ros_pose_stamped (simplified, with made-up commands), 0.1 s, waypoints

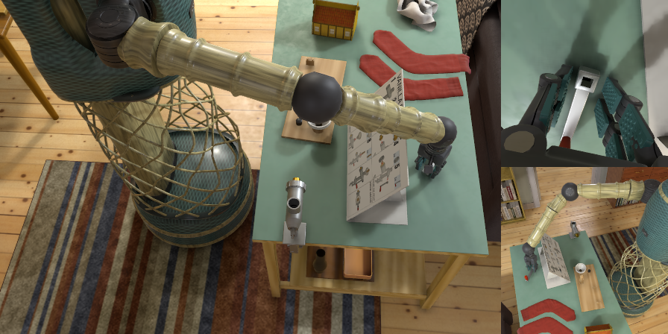R 928 -232 22, 7 11 -99, -82 57 0, 40. Base. Camera 568 -1109 1489, -12 50 -86, 99 9 -9
pose: {position: {x: 0.9284, y: -0.2323, z: 0.0215}, orientation: {x: -0.465, y: 0.883, z: 0.030, w: 0.058}}
gripper: {position: 0.0403}
base: {forward: 0.0000, left: 0.0000, turn_left: 0.000}

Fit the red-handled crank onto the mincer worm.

pose: {position: {x: 0.9285, y: -0.2329, z: 0.0222}, orientation: {x: -0.460, y: 0.886, z: 0.030, w: 0.058}}
gripper: {position: 0.0003}
base: {forward: 0.0003, left: 0.0000, turn_left: 0.001}
